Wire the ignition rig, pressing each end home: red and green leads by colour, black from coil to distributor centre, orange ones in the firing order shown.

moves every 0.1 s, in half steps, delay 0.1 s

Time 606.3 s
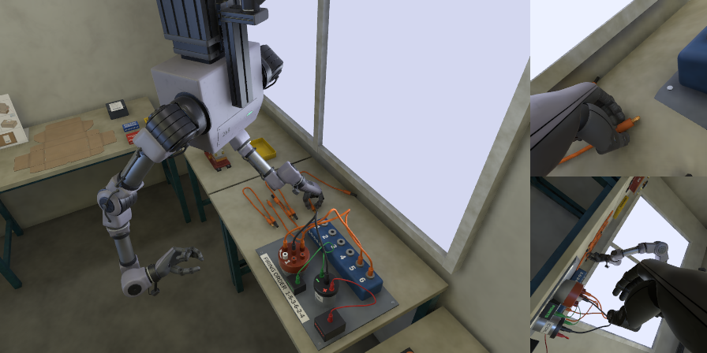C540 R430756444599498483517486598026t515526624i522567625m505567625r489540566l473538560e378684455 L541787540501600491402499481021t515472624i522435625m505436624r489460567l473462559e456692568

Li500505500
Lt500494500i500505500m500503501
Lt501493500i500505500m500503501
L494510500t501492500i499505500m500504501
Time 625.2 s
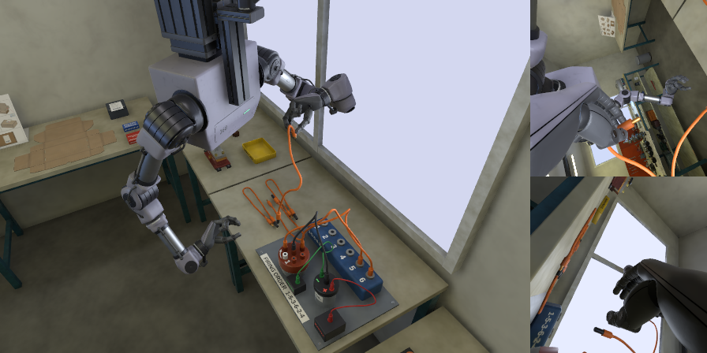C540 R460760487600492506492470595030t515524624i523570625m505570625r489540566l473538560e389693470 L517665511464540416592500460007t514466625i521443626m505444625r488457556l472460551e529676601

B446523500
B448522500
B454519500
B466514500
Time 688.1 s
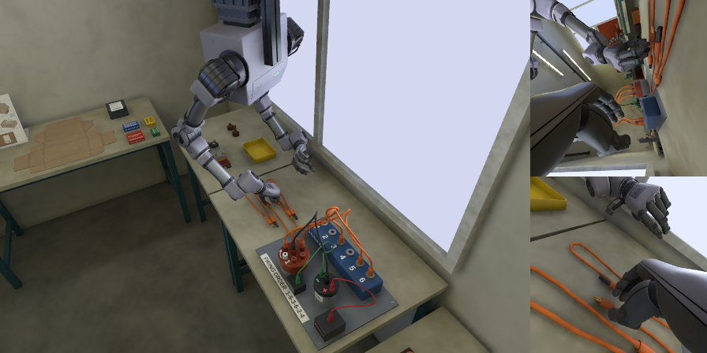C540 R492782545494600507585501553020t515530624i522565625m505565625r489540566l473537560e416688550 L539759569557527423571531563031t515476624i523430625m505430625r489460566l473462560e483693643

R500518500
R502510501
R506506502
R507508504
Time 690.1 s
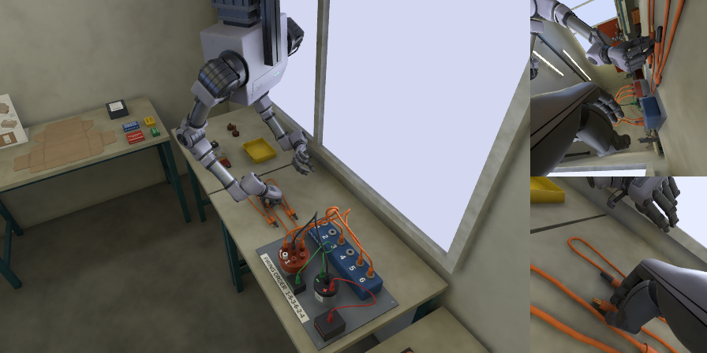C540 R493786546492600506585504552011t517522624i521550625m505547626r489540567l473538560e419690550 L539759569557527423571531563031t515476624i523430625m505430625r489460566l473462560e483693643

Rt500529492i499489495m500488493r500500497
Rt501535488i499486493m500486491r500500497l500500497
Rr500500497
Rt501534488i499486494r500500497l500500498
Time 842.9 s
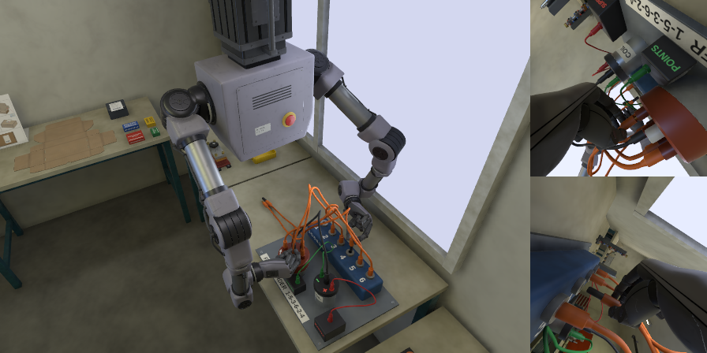C540 R568752461446514417583496445009t515532624i521558626m505555625r488543555l472540551e593672491 L513753448554501584416500554005t513464624i521442625m505446626r489460560l473462555e471673409

Li499515494r500499497l500499498
Ll500499498
L500504500t508459477i498522490m500521487r500499499l500499498
L497510500t509456473i498524488m500523485
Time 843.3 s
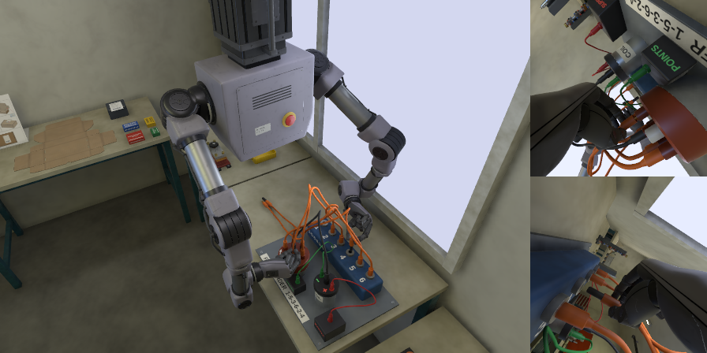C540 R568752461446514417583496445009t515532624i521558626m505555625r488543555l472540551e593672491 L513753449554501584416500554005t513464624i521442625m505446625r488459557l473461553e471673409

L497514500t509455472i498524488m500524485r500498499l500499499
L496514502i498525488r500499499
L496514502
L496512502
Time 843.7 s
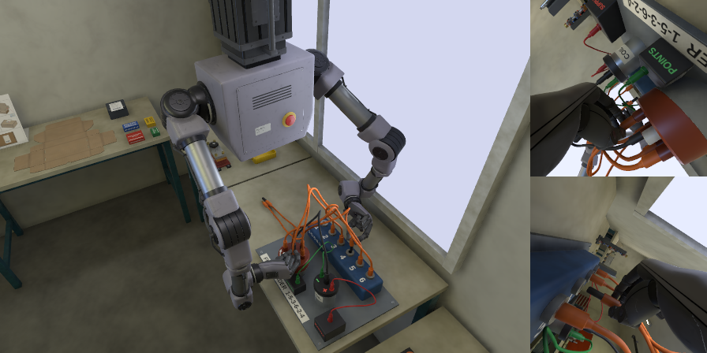C540 R568752461446514417583495445009t515532624i521558626m505555625r488543555l472540551e593672491 L513755448554500584416501554004t512463623i521442625m505446625r488457556l472460551e470674409

L496512502
L496514502
L496516502
L495518503
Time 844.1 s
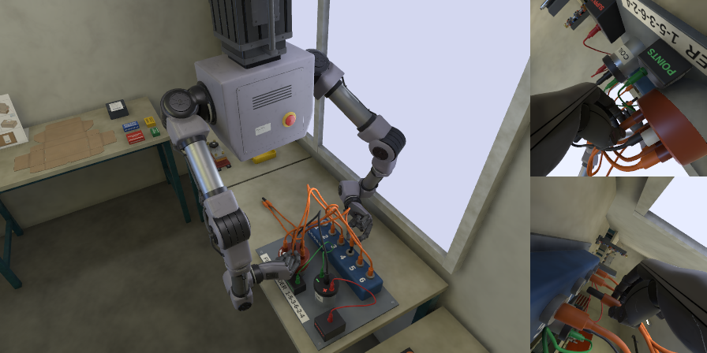C540 R568752461446514417583495445009t515532624i521558626m505555625r488543555l472540551e593672491 L513755448554500584416501554004t511463623i521442625m505446626r488457556l472460551e470675410

hold
L495516503
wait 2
R499500502500500503500
R497504500505500504500
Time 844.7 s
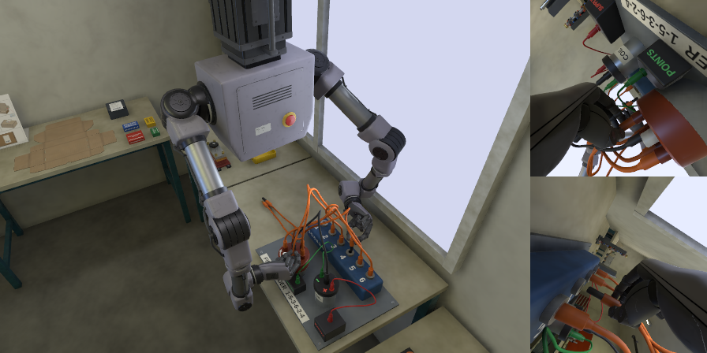C540 R568752461446514417583495445009t515532624i521558626m505555625r488543555l472540551e593672491 L513755448554499584416501554004t510463623i521443625m505446626r488457556l472460551e470675410

R497506500506500505500
R497508500505498504500
R499508502503500503500
R497508503503500503500
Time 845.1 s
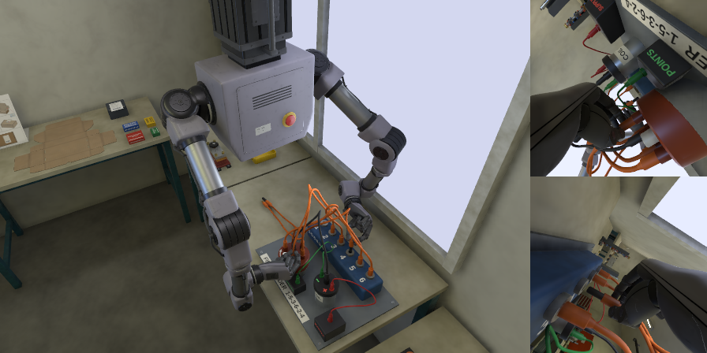C540 R568754461445514417583499445009t515532624i521558626m505555625r488543555l472540551e593672491 L513755448554499584416501554004t510463623i521443625m505446626r488457556l472460551e470675410

R499508502
R496508502
R497510500
R497510503
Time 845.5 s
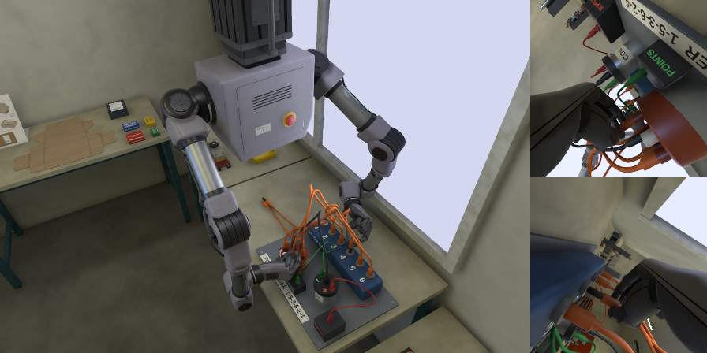C540 R567755461445515418583501445009t515532624i521558626m505555625r488543555l472540551e592673491 L513755448554499584416501554004t510463623i521443625m505446626r488457556l472460551e470675410

R499510502
R499510502
R499510502
R499510502
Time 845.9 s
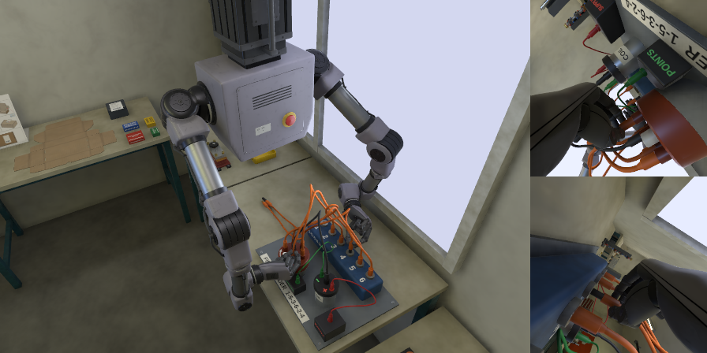C540 R567757461445515418583501445009t515532624i521558626m505555625r488543555l472540551e591674491 L513755448554499584416501554004t510463623i521443625m505446626r488457556l472460551e470675410

R497512503
R497514503
R496516505
R497514503
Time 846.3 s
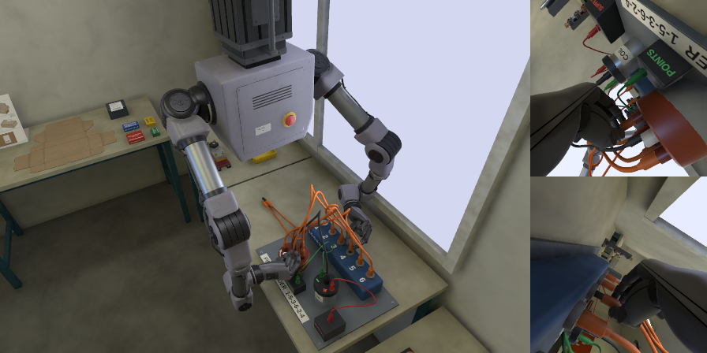C540 R567759461445514418583501445009t515532624i521558626m505555625r488543555l472540551e590676492 L513755448554499584416501554004t510463623i521443625m505446626r488457556l472460551e470675410

R497512503
R497500503 L499500502500500500500
hold
hold
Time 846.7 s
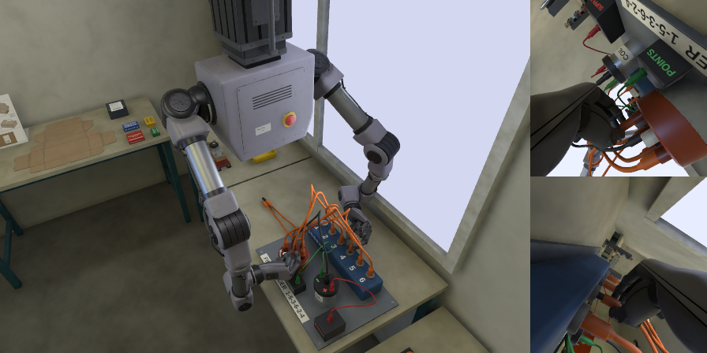C540 R568760461445514418583500445009t515532624i521558626m505555625r488543555l472540551e589677492 L513755448554499584416501554004t510463623i521443625m505446626r488457556l472460551e470675410

R499500502
hold
hold
R499504502t504533486i498481492m500484491r500500501
R497508503t506546474i498473487m500477486
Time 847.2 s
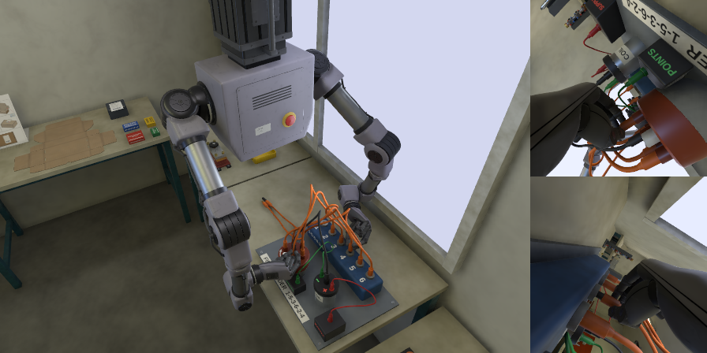C540 R567760461445515418583501445009t515532624i521558626m505555625r488543555l472540551e590676492 L513755448554499584416501554004t510463623i521443625m505446626r488457556l472460551e470675410

R499514504t507547472m500476485
R499516504i498472486
R496518505t508547472r500500499
R495518506
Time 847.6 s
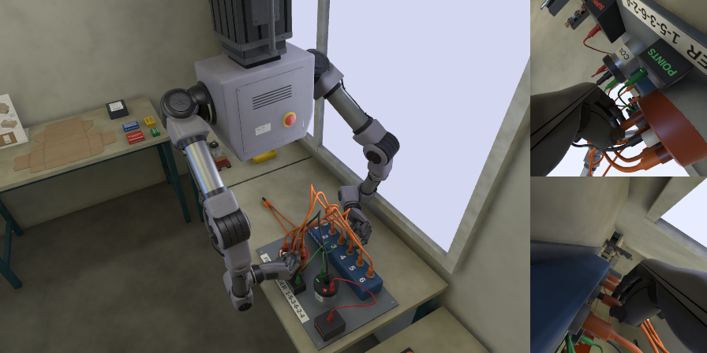C540 R568760461445514418583500445008t514533624i521558626m505555626r488543556l472540551e589677493 L513755448554499584416501554004t510463623i521443625m505446626r488457556l472460551e470675410

R496520507
Ri498471486m500474484
R496512505
R495514506
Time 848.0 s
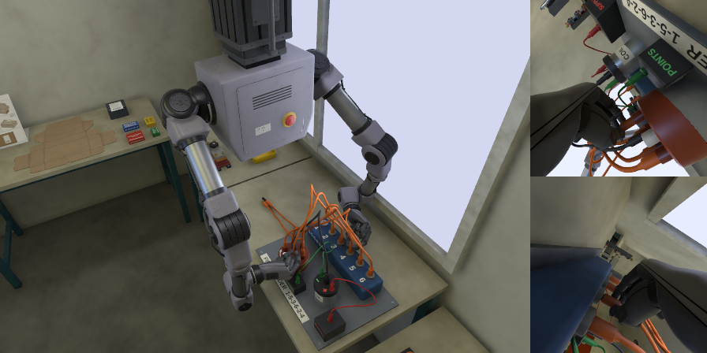C540 R568762461445514417583500445008t514533624i521558626m505555626r488543555l472540551e588678493 L513755448554499584416501554004t510463623i521443625m505446625r488457556l472460551e470675410

R495514506
R495512506
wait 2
R495510506
R495512506
R495514506
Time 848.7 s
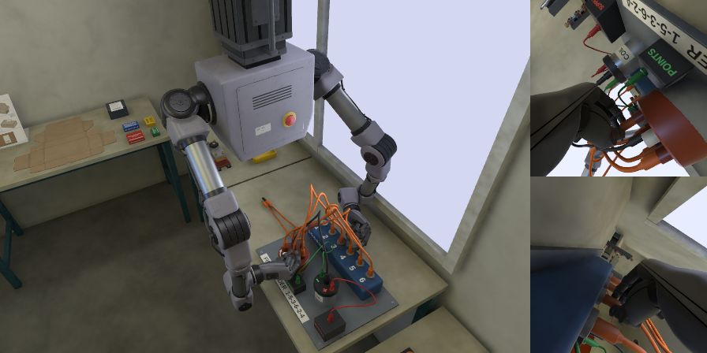C540 R568763461445514417583500445008t514533624i521558626m505555626r488543555l472540551e587679493 L513755448554499584416501554004t510463623i521443625m505446625r488457556l472460551e470675410

hold
hold
R493516508t508548471i498470485
hold
hold
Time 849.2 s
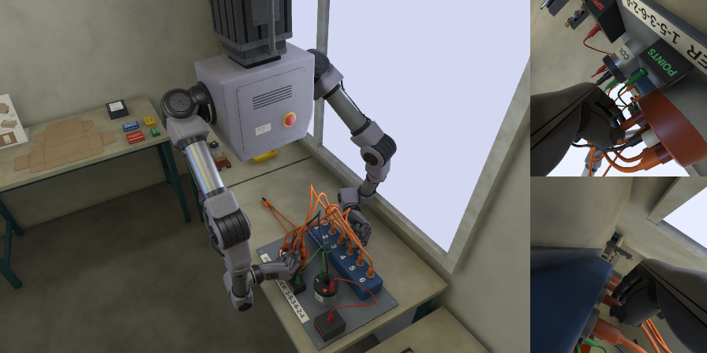C540 R568763461445513417583499445008t513533624i521558626m505555626r488543555l472540551e587680494 L513755448554499584416501554004t510463623i521443625m505446625r488457556l472460551e470675410

R497508503503500500500t508546474i498472487m500475485r500500501 Lt511457474i498523488
R498502499500500500500t505531486i499484492m500487491r500499504l500499503 Lt508472487i499513494m500512492r500501504l500501503
R498500499t502506498i500501498m500504498r500497507l500499504 Lt505497498i500498499m500496498r500501505l501503506
R500500500502498501500t501494500i501510499m500513499r500499506l501497506 Lt504510501i501491500m500488500r500503507l500501505
R505500507502490501500t501492500i501510499m500513499r500499506l500498506 L497500495t505512501i501491500m500488500r500502507l500501505
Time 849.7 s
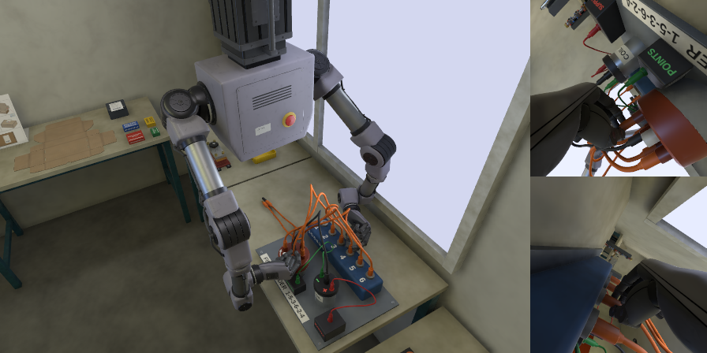C540 R567763461445513417583499445010t514533624i521559626m505556625r488541560l473539553e587680494 L513755448554499584416501554006t511463623i521441625m505444625r488458559l473461554e470675410

R510498513500482500500t501492500i501508499m500511500 L492498485t505512502i501492501
R512496526500474500500t500496500i500503500m500503500r500499503 L484494473t501504500i500497500m500497500
R516494537500470500500m500500501 L478492468t500499500i500501500m500501500l500500501
R512500547507472501500 L481494473501500496500
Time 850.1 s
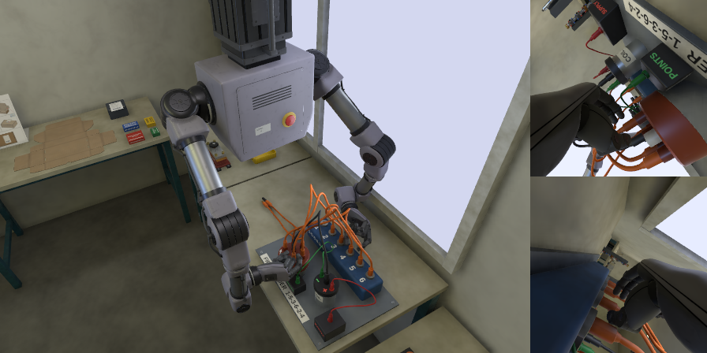C540 R569762464455513412589499454030t515525624i522569625m505570625r489540566l473537559e587680494 L511754446554499584416501554028t516475624i522432625m505432625r489460566l473462559e469674409

R507508556515476505500 L488498487501500493500t499498500
R501512564520476507500 L490502497501500490500
R494512571525474508500 L486502498500502487500
R480506572528476511500 L482504500502502486500
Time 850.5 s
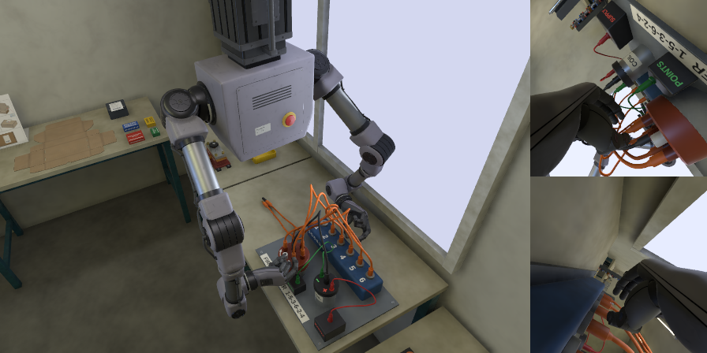C540 R572763475472521406596505472030t515524624i522569625m505569626r489540566l473537559e587681497 L508754442554497584416505554024t515473624i522434625m505434625r489460566l473462559e466675408

R470500572529478512500 L478504505502502486500
R457494571529480515500 L472506508500500487500
R444488568530484518500 L464508514500500487500
R429480558529490522500 L458510522501500490500
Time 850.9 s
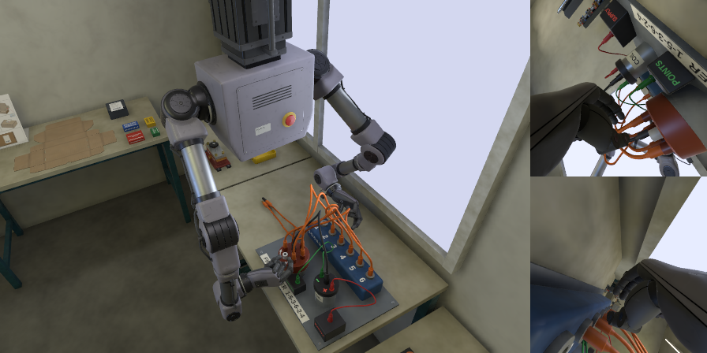C540 R568764488483536408598515488030t515524624i522569625m505569626r489540566l473537559e588681498 L505754442554491584417512555024t515472624i522434625m505434625r489460566l473462559e461681411

R419470552528494526500 L453512531501500493500
R410462544525496529500 L450514536
R405458543522498532500 L452514541501500498500
R407456544520502533500 L454514545502502501500
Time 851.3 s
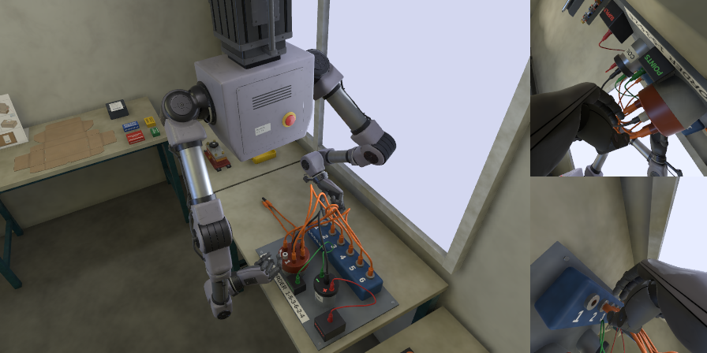C540 R551759501482552417594535501030t515524624i522569625m505569626r489540566l473537559e588680497 L494756448553488584418517555024t515472624i522434625m505434625r489460566l473462559e456686415

R408452545517502533500 L455514549500502503500
R411448545514502533500 L457512553499502504500
R414448545511502533500 L463510552499500504500
R416442549510502535500 L464510554500500506500
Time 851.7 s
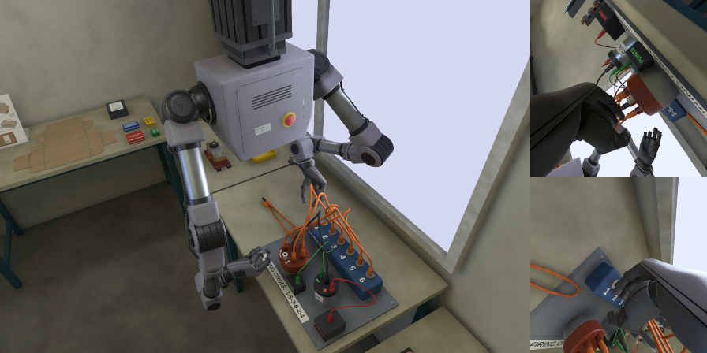C540 R531749510469557424584554506030t515524624i522569625m505569626r489540566l473537559e586682498 L485759457555488583418515556024t515472624i522434625m505434625r489460566l473462559e452690419

R419440549510502535500 L465510557500502506500
R424438548510500535500 L466508555498502506500
R424436548510500535500 L467508554496502507500
R424432551508500533500 L469506555496500507500
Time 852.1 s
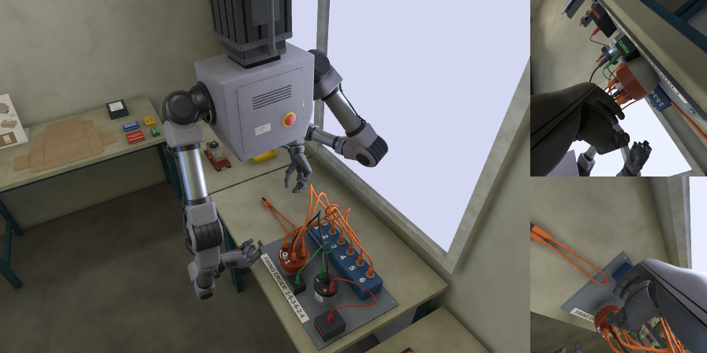C540 R514737520455553428569572510030t515524624i522569625m505569626r489540566l473537559e583687504 L478761469556491582419512557024t515472624i522434625m505434625r489460566l473462559e449693422

R427432551508500533500 L467506556498500506500
R430430551510500532500 L467504556498502506500
R433428551510500532500 L467504556496502507500
R433426551508500531500 L467502556497500510500
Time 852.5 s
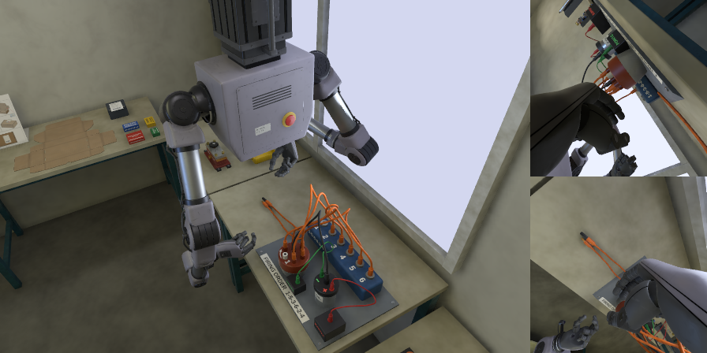C540 R499723530444546431550585516030t515524624i522569625m505569626r489540566l473537559e578693514 L471762480557495582419510557024t515472624i522434625m505434625r489460566l473462559e446695426

R437426549508500531500 L469502555497500510500
R437422549510500532500 L470502556496500507500
R439420550510500532500 L469502558496500507500
R440418549508500531500 L470500556495500509500
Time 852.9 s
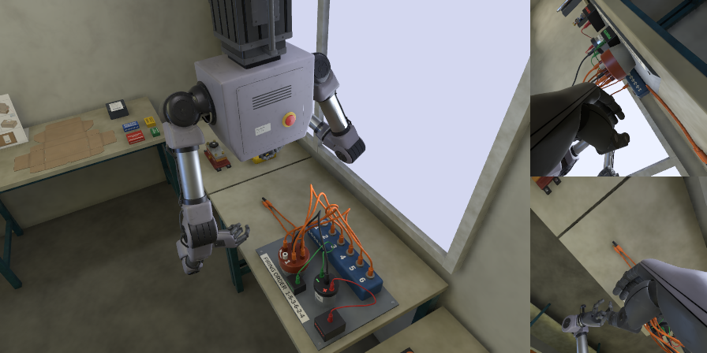C540 R485707541435537434531593522030t515524624i522569625m505569626r489540566l473537559e569699526 L465763491558501582418506558024t515472624i522434625m505434625r489460566l473462559e443698430

R441416547509500529500 L467498556495500509500
R444416544511500528500 L469498555495500509500
R445412542512500529500 L470498556495500509500
R448408542512500529500 L470498556495500509500
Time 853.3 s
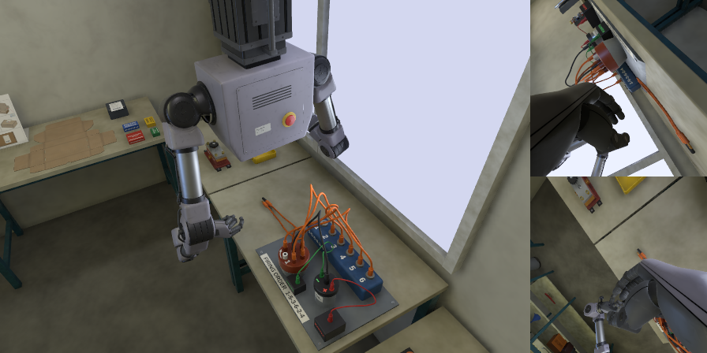C540 R473689550429528436512595529030t515524624i522569625m505569626r489540566l473537559e557702540 L459763503558508581418503557024t515472624i522434625m505434625r489460566l473462559e440700435

R451408539512502529500 L470498556495500509500
R450406536513504527500 L470496556495500509500
R454406532513504527500 L472494555495500509500
R456402530516504527500 L469494555495498512500
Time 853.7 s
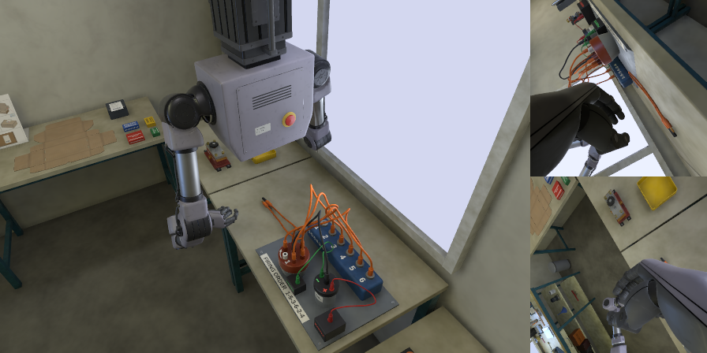C540 R462670558424519439494593537030t515524624i522569625m505569626r489540566l473537559e542702554 L452763514557514581418500558024t515472624i522434625m505434625r489460566l473462559e437702441

R457400529516506527500 L470494556495498512500
R459398526516506527500 L469494555494498510500
R462396526516508527500 L469494555494500510500
R465396523516508527500 L470494556494498510500
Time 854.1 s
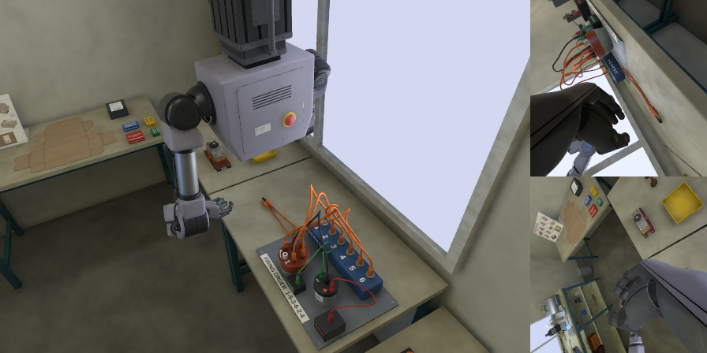C540 R454652564419513442480586547030t515524624i522569625m505569626r489540566l473537559e527696567 L447762524555520581418497557024t515472624i522434625m505434625r489460566l473462559e434704447

R466398521516508527500 L472492555494498510500
R469398518515508526500 L473492550494498510500
R473404516513510525500 L474492549495498509500
R478416513511508520500 L478494541496498507500
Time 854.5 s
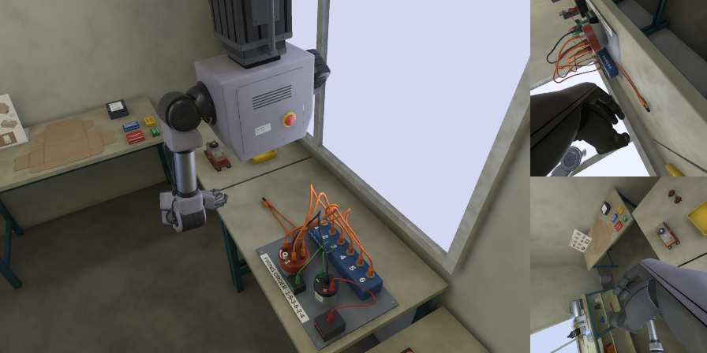C540 R447631568415504448468575558030t515524624i522569625m505569626r489540566l473537559e513686578 L441761535553528580418493557024t515472624i522434625m505434625r489460566l473462559e430705454

R482432511510506516500 L481494534496498507500
R487446510507506514500 L486496525498498506500
R492460506505504510500 L490496521499498504500
R496478502503502505500 L497498510
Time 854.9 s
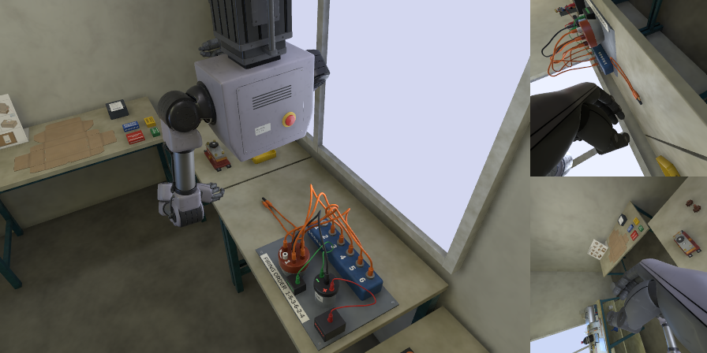C540 R442613572412495452461565565030t515524624i522569625m505569626r489540566l473537559e504678584 L436759544550533580418490556024t515472624i522434625m505434625r489460566l473462559e427706459

R499492502500502503500 L499498504499500502500
R500500500
hold
hold
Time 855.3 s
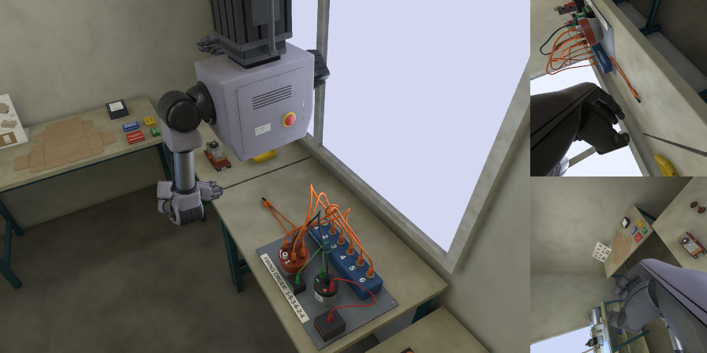C540 R442610572412493454460563567030t515524624i522569625m505569626r489540566l473537559e503676585 L435759545549535580417489555024t515472624i522434625m505434625r489460566l473462559e427706460

B500501497
B499502493
B497503487
B496505481
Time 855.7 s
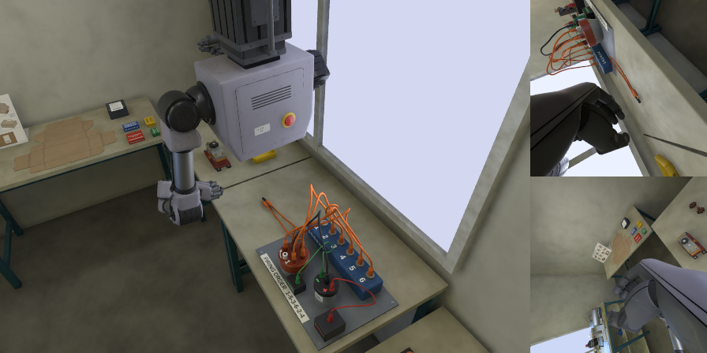C540 R442610572411493454461563567030t515524624i522569625m505569626r489540566l473537559e503676585 L435759546550535580418489556024t515472624i522434625m505434625r489460566l473462559e427706460

B495506475
B494508470
B493509465
B493511459
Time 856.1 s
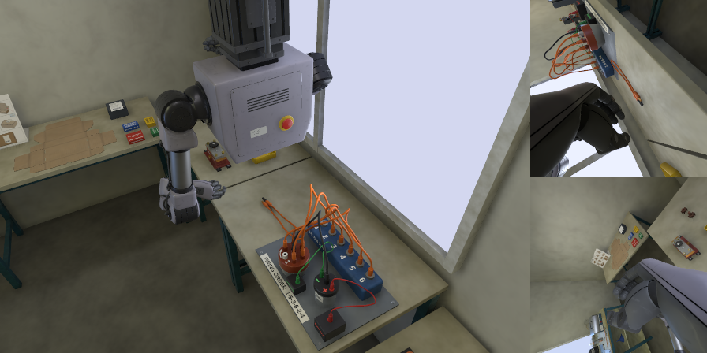C540 R448610572408493461466563570030t515524624i522569625m505569626r489540566l473537559e509676581 L439759546556535575423489562024t515472624i522434625m505434625r489460566l473462559e424706462

B492512454
L499500502 B491513450
B489514444
B489516440
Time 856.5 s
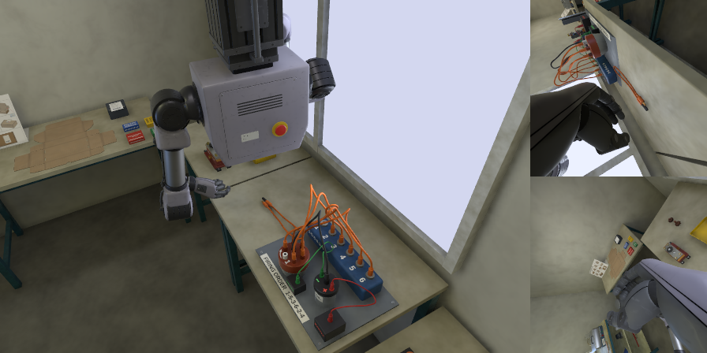C540 R457610572404493474476563574030t515524624i522569625m505569626r489540566l473537559e518676573 L444759547565535567431489572024t515472624i522434625m505434625r489460566l473462559e419706465

B488517436
B488518431
B487519427
B487520425
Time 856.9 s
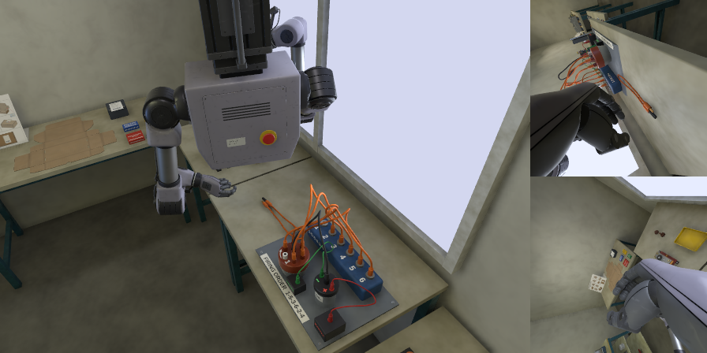C540 R469610569401493492490563577030t515524624i522569625m505569626r489540566l473537559e529676559 L452759547577535554446489583024t515472624i522434625m505434625r489460566l473462559e412706471

B486521422
B486522418
B486522417
B485523413
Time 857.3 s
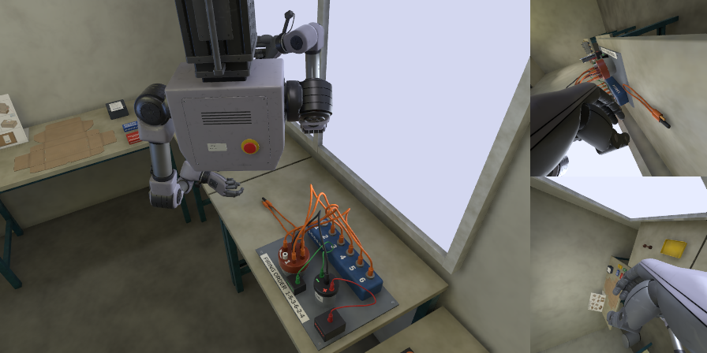C540 R481610564401493512505563577030t515524624i522569625m505569626r489540566l473537559e538676540 L460759546586535538463489592024t515472624i522434625m505434625r489460566l473462559e405706480

B484524411
B484524412
B484524411
B484525407
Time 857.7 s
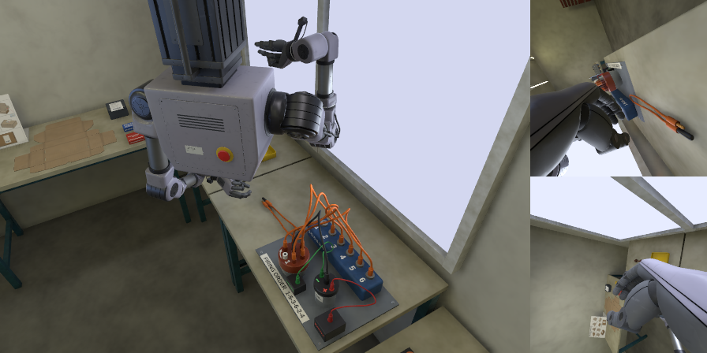C540 R495610552408493539526563573030t515524624i522569625m505569626r489540566l473537559e544676517 L471759541593535513490489599024t515472624i522434625m505434625r489460566l473462559e400706491

B484524408
B484525407
B484524408
B485524409
